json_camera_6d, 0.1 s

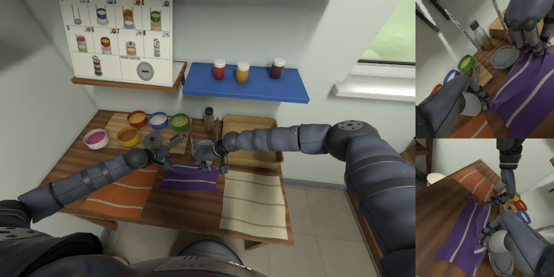R -17 127 727, 1 61 79, -98 -14 12, 0, tips 15 43 125, 21 55 127, 3 52 126, -13 47 122, -28 49 110. L -192 113 754, 0 61 79, -32 75 -58, 0, tips 15 -37 125, 22 -51 126, 4 -49 125, -12 -47 122, -27 -49 109. Base. Head 8 52. Camera 751, 0 -62 -79
{"right": {"position": [-0.017, 0.127, 0.727], "rotation": [-0.181, 0.778, -0.601, -0.983, -0.139, 0.117], "gripper": 0.000, "thumb": [0.015, 0.043, 0.125], "index": [0.021, 0.055, 0.127], "middle": [0.003, 0.052, 0.126], "ring": [-0.013, 0.047, 0.122], "little": [-0.028, 0.049, 0.110]}, "left": {"position": [-0.192, 0.113, 0.754], "rotation": [0.948, 0.248, -0.198, -0.318, 0.748, -0.582], "gripper": 0.000, "thumb": [0.015, -0.037, 0.125], "index": [0.022, -0.051, 0.126], "middle": [0.004, -0.049, 0.125], "ring": [-0.012, -0.047, 0.122], "little": [-0.027, -0.049, 0.109]}, "base": [0.000, 0.000, 0.000], "head": [0.140, 0.908]}

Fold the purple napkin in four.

{"right": {"position": [-0.019, 0.145, 0.723], "rotation": [-0.181, 0.777, -0.603, -0.983, -0.142, 0.113], "gripper": 0.000, "thumb": [0.016, 0.058, 0.119], "index": [0.020, 0.045, 0.123], "middle": [0.004, 0.046, 0.123], "ring": [-0.013, 0.047, 0.122], "little": [-0.028, 0.050, 0.110]}, "left": {"position": [-0.195, 0.130, 0.750], "rotation": [0.948, 0.249, -0.198, -0.318, 0.747, -0.584], "gripper": 0.000, "thumb": [0.016, -0.056, 0.119], "index": [0.020, -0.041, 0.122], "middle": [0.004, -0.045, 0.123], "ring": [-0.012, -0.047, 0.122], "little": [-0.028, -0.050, 0.109]}, "base": [0.000, 0.000, 0.000], "head": [0.142, 0.908]}
